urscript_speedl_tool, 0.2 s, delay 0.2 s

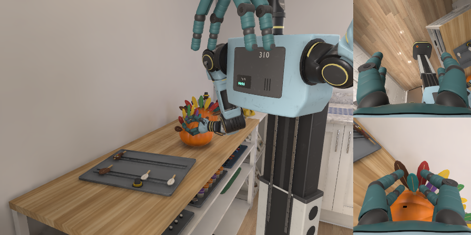R 56 428 1486, -89 6 46, 25 -77 59, 31, tips 19 -24 131, 19 24 131, -19 23 131, -19 -24 131. L 85 -8 458, 0 100 0, -53 0 85, 112, tips 19 66 131, 19 -66 131, -19 -66 131, -19 66 131. Base. Camera 587, 0 25 97, 100 1 0

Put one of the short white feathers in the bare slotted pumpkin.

speedl(in_tool([0.124, -0.090, 0.002, 1.38, -0.22, -0.04]), a=5) # right
rq_move(183) # right
set_thumb([0.000, 0.000, 0.000]) # right
set_index([0.000, 0.000, 0.000]) # right
set_middle([0.000, 0.000, 0.000]) # right
set_ring([0.000, 0.005, 0.000]) # right
speedl(in_tool([-0.001, -0.003, 0.000, 0.00, 0.00, 0.00]), a=5) # left
rq_move(0) # left
set_thumb([0.000, 0.000, 0.000]) # left
set_index([0.000, 0.000, 0.000]) # left
set_middle([0.000, 0.000, 0.000]) # left
set_ring([0.000, 0.000, 0.000]) # left
set_base([0.000, 0.000, 0.00])
